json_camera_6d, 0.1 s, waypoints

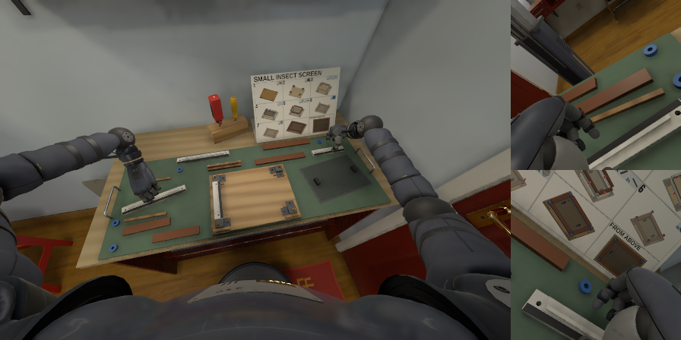R 349 -117 791, 0 57 82, -19 -80 56, 21, tips 15 22 124, 15 73 126, 6 43 74, -10 40 66, -21 39 59. L -396 95 646, 0 58 82, -43 -74 52, 24, tips 15 -20 124, 15 -74 126, 6 -43 74, -10 -40 66, -21 -39 59. Base. Head 0 55. Camera 1456, 0 -57 -82
{"right": {"position": [0.349, -0.117, 0.791], "rotation": [-0.981, 0.156, -0.114, -0.193, -0.804, 0.562], "gripper": 0.021, "thumb": [0.015, 0.022, 0.124], "index": [0.015, 0.073, 0.126], "middle": [0.006, 0.043, 0.074], "ring": [-0.010, 0.040, 0.066], "little": [-0.021, 0.039, 0.059]}, "left": {"position": [-0.396, 0.095, 0.646], "rotation": [-0.904, 0.351, -0.244, -0.428, -0.738, 0.521], "gripper": 0.024, "thumb": [0.015, -0.020, 0.124], "index": [0.015, -0.074, 0.126], "middle": [0.006, -0.043, 0.074], "ring": [-0.010, -0.040, 0.066], "little": [-0.021, -0.039, 0.059]}, "base": [0.000, 0.000, 0.000], "head": [-0.002, 0.960]}

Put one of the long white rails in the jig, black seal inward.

{"right": {"position": [0.349, -0.117, 0.791], "rotation": [-0.981, 0.156, -0.114, -0.193, -0.804, 0.562], "gripper": 0.021, "thumb": [0.015, 0.022, 0.124], "index": [0.015, 0.071, 0.126], "middle": [0.006, 0.044, 0.073], "ring": [-0.010, 0.040, 0.066], "little": [-0.021, 0.039, 0.059]}, "left": {"position": [-0.396, 0.109, 0.666], "rotation": [-0.902, 0.353, -0.249, -0.432, -0.739, 0.517], "gripper": 0.023, "thumb": [0.015, -0.020, 0.124], "index": [0.015, -0.075, 0.126], "middle": [0.006, -0.043, 0.074], "ring": [-0.010, -0.041, 0.065], "little": [-0.021, -0.039, 0.058]}, "base": [0.000, 0.000, 0.000], "head": [-0.005, 0.959]}
